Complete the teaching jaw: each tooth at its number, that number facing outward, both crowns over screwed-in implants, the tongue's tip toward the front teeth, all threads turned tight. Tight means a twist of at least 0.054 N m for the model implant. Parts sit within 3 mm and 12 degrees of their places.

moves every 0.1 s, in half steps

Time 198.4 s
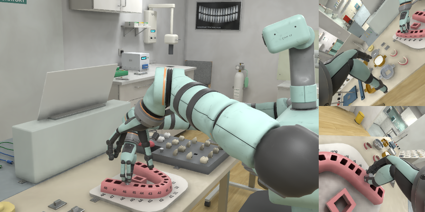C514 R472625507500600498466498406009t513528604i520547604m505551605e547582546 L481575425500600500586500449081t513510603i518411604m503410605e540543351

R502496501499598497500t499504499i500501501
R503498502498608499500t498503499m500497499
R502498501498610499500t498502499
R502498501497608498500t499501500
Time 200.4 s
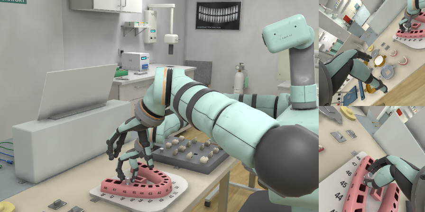C514 R472625507501600498407501537024t513521604i520558605m505558605e546569549 L481574426500600500586500449081t513510603i518411604m503410605e540542351

R504498501498388503500
R503498499499390504500
R502496501499390504500
R501496503498390503500t500504500i500496500m500495500
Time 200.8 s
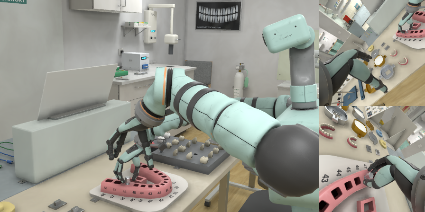C514 R472625507501600499410500456024t513521604i520558605m505558605e552576560 L481574425500600500586500449081t513510603i518411604m503410605e540543351

R501496503498392503500
R501496503498394503500
R500496500498400503500t500503500i500496500m500496500
R501496498498422503500
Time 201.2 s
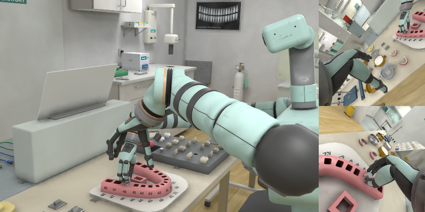C514 R471625507500600497466497406015t513525604i520553605m505552605e548582550 L481574425500600500586500449081t513510603i518411604m503410605e540542351

R504496498500492500500t500503500
R504498501501562498500t500505499i499499500m500498499
R505498503501596498500t502519493i498493497m500492496e534486580
R506498502498606499500t504531485i497487494m499486492
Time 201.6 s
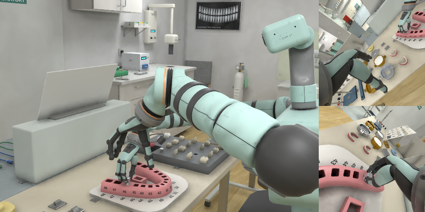C514 R471625507501600498428499431011t513528603i520551605m505551605e551580557 L481574426500600500586500449081t513510603i518411604m503410605e540543351

R506496499498608499500t504528486i498486494
R505496496499608497500t504529485i498485493m499484491
R504496498499608497500t504530483i498484493m501483490
R503494499498608499500t504528485i498486494m501483491
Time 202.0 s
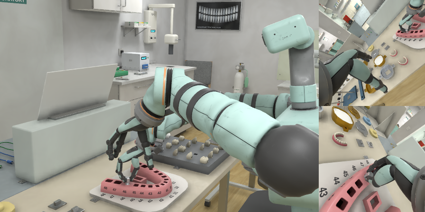C514 R472625507501600497400501506007t513531603i520550604m501550604e551570558 L481574425500600500586500449081t513510603i518411604m503410605e540543351

R501494498501610498500t503525487i498487495m502485492
R500494500502610497500t502520491i498489496m503487493
R499494497501610498500t500509497i497495499m500495498
R500494500501604498500t499500500i499500500m498500500
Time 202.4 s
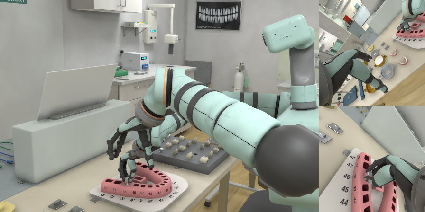C514 R472625507500600497437503578009t513529603i521550605m504550605e544566541 L481574425500600500586500449081t513510603i518411604m503410605e540543351

R500494500500534500500t499500500i499501500m498501500
R502494501502448501500t500499499i499502499m498502499e511498545
R505496503501402503500t501499499i499502499m499502499
R505496503499390504500t501497500i499504500m499503500
